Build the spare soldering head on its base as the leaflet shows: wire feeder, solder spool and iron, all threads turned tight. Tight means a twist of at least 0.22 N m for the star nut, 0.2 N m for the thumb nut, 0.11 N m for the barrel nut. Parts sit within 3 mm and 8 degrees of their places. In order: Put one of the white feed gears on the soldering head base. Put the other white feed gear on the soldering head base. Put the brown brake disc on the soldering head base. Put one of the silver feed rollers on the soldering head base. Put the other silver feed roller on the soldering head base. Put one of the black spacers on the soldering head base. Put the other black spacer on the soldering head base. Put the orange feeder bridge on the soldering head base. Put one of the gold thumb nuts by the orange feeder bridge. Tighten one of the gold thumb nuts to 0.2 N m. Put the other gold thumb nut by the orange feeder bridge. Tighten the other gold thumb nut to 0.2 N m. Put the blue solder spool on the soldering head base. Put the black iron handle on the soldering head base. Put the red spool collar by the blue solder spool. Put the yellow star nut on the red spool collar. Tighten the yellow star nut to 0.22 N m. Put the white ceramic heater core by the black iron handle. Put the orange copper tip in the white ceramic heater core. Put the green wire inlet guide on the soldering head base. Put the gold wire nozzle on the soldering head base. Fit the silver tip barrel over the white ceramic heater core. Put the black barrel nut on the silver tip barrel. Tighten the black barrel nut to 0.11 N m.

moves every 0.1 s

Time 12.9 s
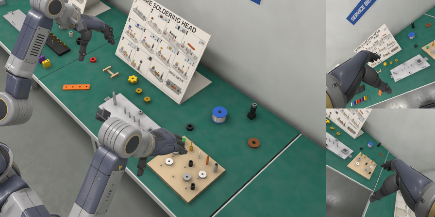C548 R497701387500600500571500570096t515488623i521606624m504606625r487607622l472604602e454701316 L448685479500600500429500430096t515512623i521394624m504394625r487393622l472396602e396687417

R498499500 L498499500
hold
L499498503500499499500
L499495507500498497500e502502506
L498492512501497495500e504505511
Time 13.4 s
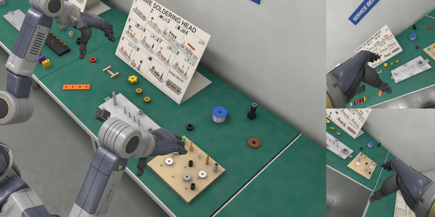C548 R497701387500600500571500570096t515488623i521606624m504606625r487607622l472604602e454701316 L448683481503600501430502429096t515512623i521394624m504394625r487393622l472396602e396687418

L498490517501496493500e505507515
L498486521502495491500e506505519
L497482525503494489500e506507522
L496480527503494488500e506507526
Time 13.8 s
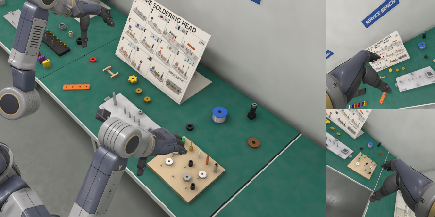C548 R497701387500600500571500570096t515488623i521606624m504606625r487607622l472604602e454701316 L448677491517598505437515423096t515512623i521394624m504394625r487393622l472396602e399690426

L496478529504494487500e506510531
L494475530505493486500e505510535
Re501502501 L493473530505494485500e502512538
L492472529506495485500e500511542
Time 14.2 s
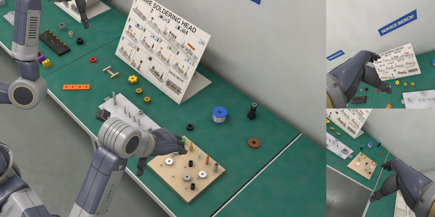C548 R497701387500600500571500570096t515488623i521606624m504606625r487607622l472604602e454701316 L447665504536592515450533420096t515512623i521394624m504394625r487393622l472396602e400694442

L490471527508496485500e497512544
L490474523509498486500e493515547
L492476519509500488500e489515548
L493481515508501489500e485514548
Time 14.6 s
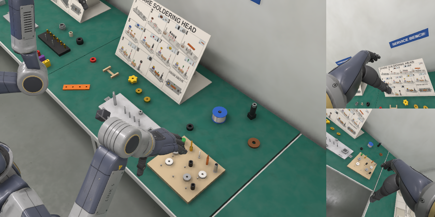C548 R497701387500600500571500570096t515488623i521606624m504606625r487607622l472604602e454701316 L445653515553580528460553425096t515512623i521394624m504394625r487393622l472396602e397700462

L494487511508503491500e479517550
L496495507507505494500e474516550
L496505505506506497500e470515547
L492511510505505500500e465513546
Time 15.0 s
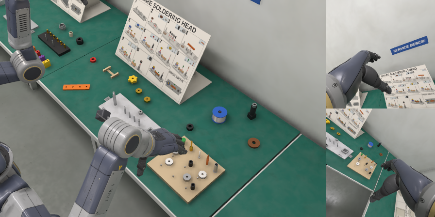C548 R497701387500600500571500570096t515488623i521606624m504606625r487607622l472604602e454701316 L443653518560573533459563434096t515512623i521394624m504394625r487393622l472396602e386707484

L483514520504502503500e461508544
L474516527504499506500e457506541
L470518529504497508500e456503536
L468522529503497509500e451503533
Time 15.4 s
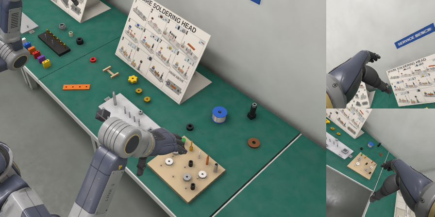C548 R497701387500600500571500570096t515488623i521606624m504606625r487607622l472604602e454701316 L432661530551576539454563437096t515512623i521394624m504394625r487393622l472396602e367710502

L467527528501498510500e449503528
L466531527500498511500e448503523
L465534525498497511500e448502518
L463536522496497511500e448502513
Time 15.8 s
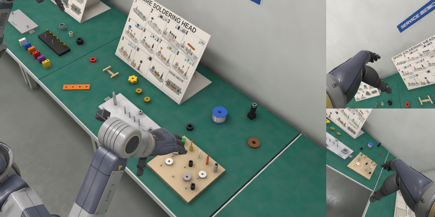C548 R497701387500600500571500570096t515488623i521606624m504606625r487607622l472604602e454701316 L417676542536584540447554434096t515512623i521394624m504394625r487393622l472396602e343711512

L461538519495497511500e449502508
L460539517494497511500e450502504
L459539514492497510500e451501501
L459538510491496509500e455502497
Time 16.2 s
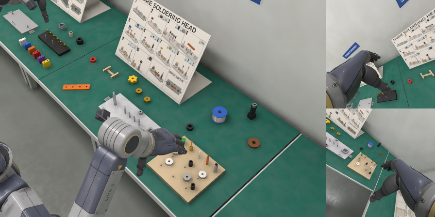C548 R497701387500600500571500570096t515488623i521606624m504606625r487607622l472604602e454701316 L398695548520593532443538427096t515512623i521394624m504394625r487393622l472396602e320712514

L460537507491496509500e459501494
L462535504490497508500e460501492
L463533501490497507500e464500491
L465530499491497506500e468500490
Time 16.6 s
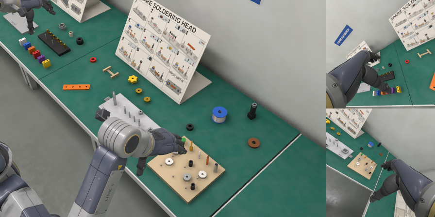C548 R497701387500600500571500570096t515488623i521606624m504606625r487607622l472604602e454701316 L381711549508598519444520420096t515512623i521394624m504394625r487393622l472396602e302713510

L468527497491497505500e471500489
L472524495491497504500e475500489
L475520495492497503500e479500490
L479517495493497502500e483500491
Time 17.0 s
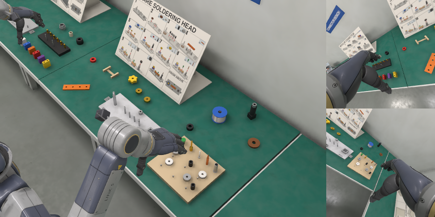C548 R497701387500600500571500570096t515488623i521606624m504606625r487607622l472604602e454701316 L369721547502600506447506415096t515512623i521394624m504394625r487393622l472396602e290713505

L483514495495498502500e486500492
L486510495496499502500e490500494
L490507497497499501500e493500496
L495504498498499500500
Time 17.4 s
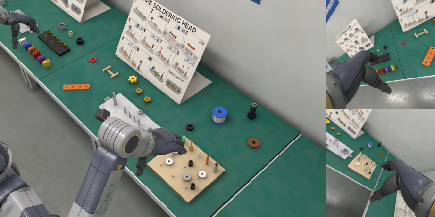C548 R497701387500600500571500570096t515488623i521606624m504606625r487607622l472604602e454701317 L364726545500600500449501414096t515512623i521394624m504394625r487393622l472396602e285714502

hold
L499499499
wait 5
L498499499
hold
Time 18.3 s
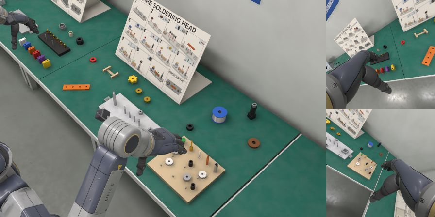C548 R497701387500600500571500570096t515488623i521606624m504606625r487607622l472604602e454701317 L364726544500600500449500414096t515512623i521394624m504394625r487393622l472396602e285714502

hold
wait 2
Ri501500500r500494501l500499500
Ri502500500m501500500r500467498l502482507
Rm502500500r502438474l505451500
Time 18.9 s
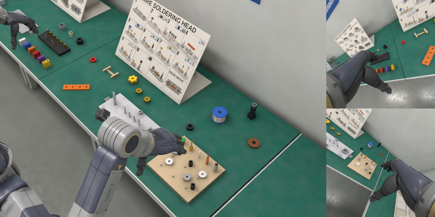C548 R497701387500600500571500570096t515488623i522605624m504606625r487597623l472600604e454701317 L363726544500600500449500414096t515512623i521394624m504394625r487393622l472396602e285714502

Rm502500500r502444453l507437475
Ri501500500r503467451l505454453
Rr502492471l503482460
Rl500499479
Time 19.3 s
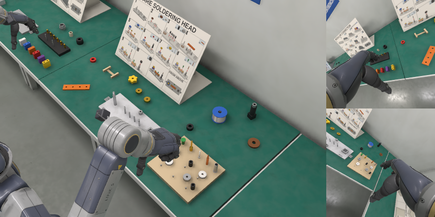C548 R497701387500600500571500570096t515488623i524605624m506606625r490540572l478538567e454701317 L363726544500600500449500414096t515512623i521394624m504394625r487393622l472396602e285714502

Rl501500496
R500502501500501500500t500507501i500490501m500493500r500501496l501501496
R500506504500503500500t500512501i500485501m500488500
R501511509500505500500t500512501i500486500m500488500l500501498
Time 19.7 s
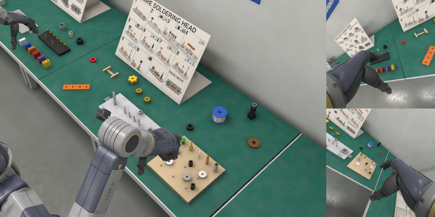C548 R497702388500600500573500568089t515494624i524596626m506600625r490540567l479539560e454702317 L363726544500600500449500414096t515512623i521394624m504394625r487393622l472396602e285714502

R502517513500508500500t500513500i500489500m500488500
R503522516500510499500t500513500i500488500m500488500
R503526519500512499500t500513500i500487500m500488500e505506508
R503528522500513500500t500513500i500488500m500488500e507505509
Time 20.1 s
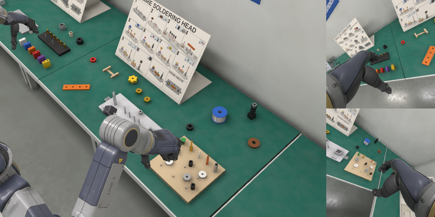C548 R498712396500600500582500557058t515510624i524581625m506585625r490540566l479539560e456705320 L363726544500600500449500414096t515512623i521394624m504394625r487393622l472396602e285714502

R503528522500513500500t500511500i500493500m500488500
R503529521500513500500t500510500i500495500m500489500
R503529522500513499500t500502500i500496500m500495500
R504529522500513499500t500502500m500497500
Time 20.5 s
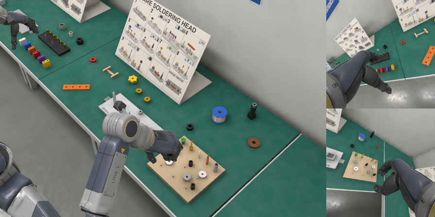C548 R500725406500600499592501539036t515521624i524572625m506572625r490540566l479539560e460709327 L363726544500600500449500414096t515512623i521394624m504394625r487393622l472396602e285714502

R504528521500513499500t500501500m500498500
R503528521500514500500t501508499i500496500m500495499r500500498l500500498e511507523
R503528522500513500500t500501500i500499500m500499500r500500499l501500500e510507523
R504529522500513499500t500501500i500501500l500500501e509510526
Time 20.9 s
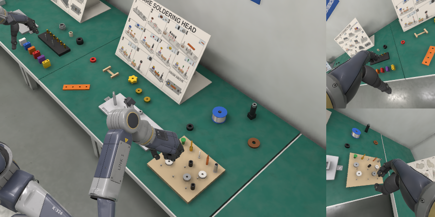C548 R502738416500600500598501519029t516525624i524569625m506569625r490540565l479539558e465712337 L363726544500600500449500414096t515512623i521394624m504394625r487393622l472396602e285714502

R504529521500513499500t499498500r500500501l500500501e508510527
R503528520500513500500m500501500e507510527
R503526519500512500500t500499500e505510526
R503525517500510500500e503510524
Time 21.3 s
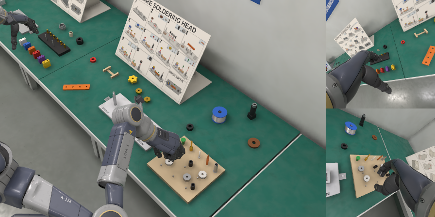C548 R504751425500600499600500499033t515523624i524571625m506570625r490540566l479539560e468717349 L363726544500600500449500414096t515512623i521394624m504394625r487393622l472396602e285714501

R502523514500509499500e502509521
R501519510500507499500e501508516
R501514506501504500500e500505511
R500510503501502500500e499504506
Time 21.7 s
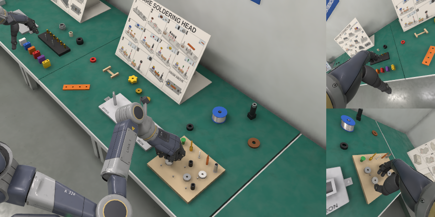C548 R505760431500600500599500489033t515523624i524571625m506570625r490540566l479539560e468720356 L363726545500600500449500414096t515512623i521394624m504394625r487393622l472396602e285714502

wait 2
R500499499500500500500
hold
R500500499
R500502499
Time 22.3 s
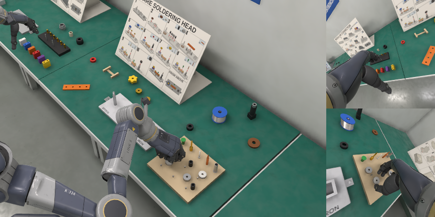C548 R505762431500600500599500488033t515523624i524571625m506570625r490540566l479539560e468721356 L363726545500600500449500414096t515512623i521394624m504394625r487393622l472396602e284714501

R500505498
R500505497
R500505497
R500505498
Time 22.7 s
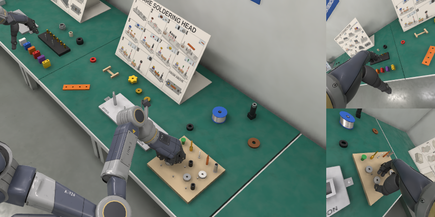C548 R505764430500600500599500488033t515523624i524571625m506570625r490540566l479539560e467722356 L363726544500600500449500414096t515512623i521394624m504394625r487393622l472396602e284714501

R500505499
R500505499
R500504499
R500504499
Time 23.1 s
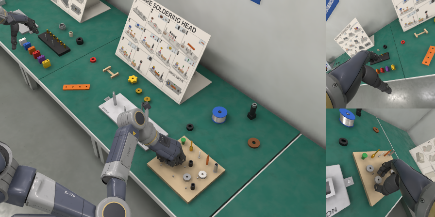C548 R505766430500600500599500488033t515523624i524571625m506570625r490540566l479539560e467723356 L363726545500600500449500414096t515512623i521394624m504394625r487393622l472396602e284714501

R499504499
R499503499
R499499499
hold
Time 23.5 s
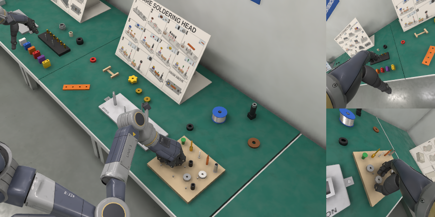C548 R505767430500600500599500488033t515523624i524571625m506570625r490540566l479539560e466724356 L363726544500600500449500414096t515512623i521394624m504394625r487393622l472396602e284714501

hold
hold
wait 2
Rt500505500i500495500m500495500
hold
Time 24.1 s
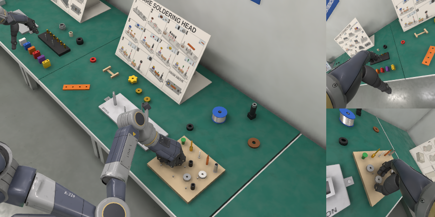C548 R505767430500600500599500488032t515523624i524570625m506570625r490540566l479539560e466724356 L363726544500600500449500414096t515512623i521394624m504394625r487393622l472396602e284714501

Ri500495500m500495500
Rt500504500i500495500m500495500
Ri500495500m500495500
Rt500499500i500495500m501500500
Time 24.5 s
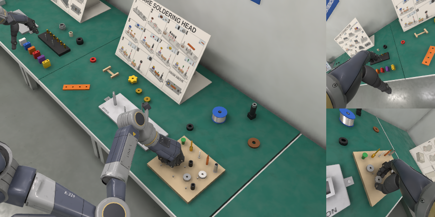C548 R505767430500600500599500488022t515527625i524564626m506564626r490540566l479539560e466724356 L363726544500600500449500414096t515512623i521394624m504394625r487393622l472396602e284714501

Rt500503499i500499499m500499499
Rt501508498i500498499m500497498r500500498l500500499
Rt501512497i499497499m500495498r500500497l501500497
Rt501509498i499497499m500496499
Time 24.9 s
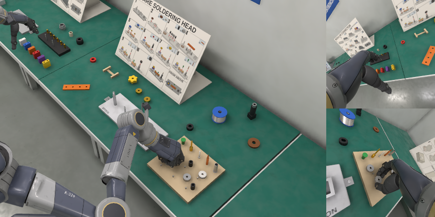C548 R505767430500600500599500488021t515528624i524564625m506564625r490540565l479539559e466724356 L363726545500600500449500414096t515512623i521394624m504394625r487393622l472396602e284714501

R500496499i499496499r500500497
R499492500500499500500r500500497l501500497
R496488504500496500500
R493486509500492500500m500495498r500500497
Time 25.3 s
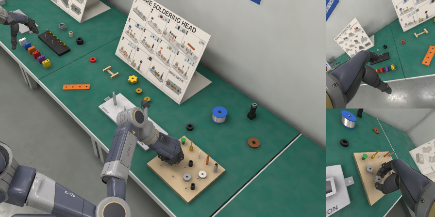C548 R504764431500600500600500491020t515528624i524564625m506564625r491540561l480539555e467722356 L363726544500600500449500414096t515512623i521394624m504394625r487393622l472396602e284714501

R487486517500485500500t500508498r500500497l500500498
R481487526500477500500t500509498i499495499l500500498e504492504
R477488532500472500500r499501498e504492506
R474489534501470500500r499501498l500501499e503494508
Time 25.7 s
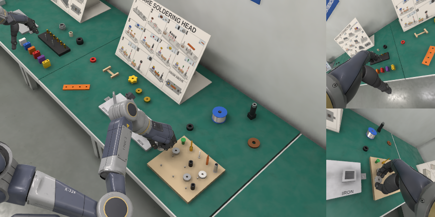C548 R497758442500600499597500523020t515528624i524563626m506564625r491540558l479539553e468719358 L363726544500600500449500414096t515512623i521394624m504394625r487393622l472396602e284714501

R474491535501469500500t501511497l500501499e503494509
R474492536500469500500m500495498r500501499e504493512
R474492535500469500500l500501499e504493513
R474493535501469501500i499495498r500502499e503494515
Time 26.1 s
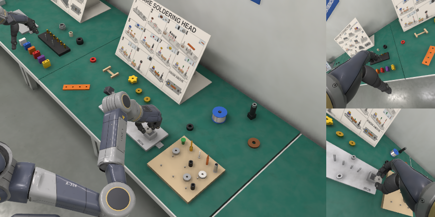C548 R485755458500600499575500566020t515529624i523563626m507564625r490541557l479540552e470716363 L363726545500600500449500414096t515512623i521394624m504394625r487393622l472396602e284714501

R474493535501469501500
R475494535501469500500
R475498535501469500500
R476503533501471500500
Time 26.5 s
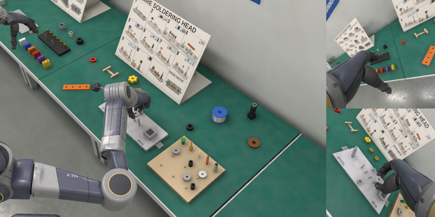C548 R473753474500600499536501593020t515529624i523563625m507564625r490542556l478541551e470714373 L363726545500600500449500414096t515512623i521394624m504394625r487393622l472396602e284714501

R482510525501478500500e497502520
R488516515501486500500
R494511506500493500500
hold
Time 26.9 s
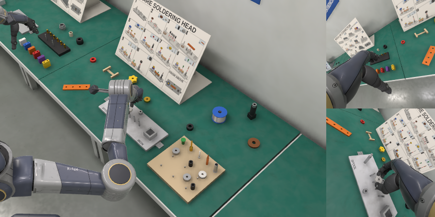C548 R467758483500600499512501599020t515529624i523563625m507564625r490542556l478541551e469716379 L363726545500600500449500414096t515512623i521394624m504394625r487393622l472396602e284714501

R500499498
R500500498501500500500
hold
hold
